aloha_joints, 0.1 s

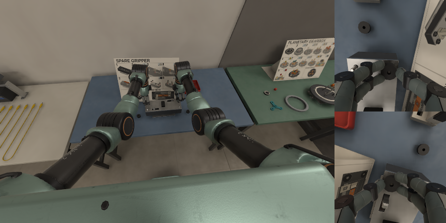R joints 47 -11 48 -7 -95 168, 637 -132 894, -1 1 -100, -94 -33 0, 15, tips 0 -16 145, 12 15 146, -12 17 146. L joints 49 -16 41 -10 -92 -168, 635 77 894, 0 0 -100, 100 0 0, 16, tips 0 17 145, 12 -17 147, -12 -15 146. Torso joints 781. Base. Camera 126 -7 1529, 54 -5 -84, -10 -100 0
[0.860, -0.281, 0.718, -0.183, -1.598, -2.935, 0.13, 0.000, 0.017, 0.145, 0.012, -0.017, 0.147, -0.012, -0.015, 0.146, 0.812, -0.189, 0.830, -0.123, -1.651, 2.928, 0.12, 0.000, -0.016, 0.145, 0.012, 0.015, 0.146, -0.012, 0.017, 0.146, 0.781, 0.000, 0.000, 0.000]

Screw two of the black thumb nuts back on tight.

[0.857, -0.281, 0.742, -0.183, -1.619, -2.685, 0.14, 0.000, 0.018, 0.145, 0.012, -0.019, 0.147, -0.012, -0.016, 0.146, 0.802, -0.192, 0.868, -0.129, -1.673, 2.681, 0.13, 0.000, -0.017, 0.144, 0.012, 0.017, 0.146, -0.012, 0.018, 0.146, 0.782, 0.000, 0.000, 0.000]
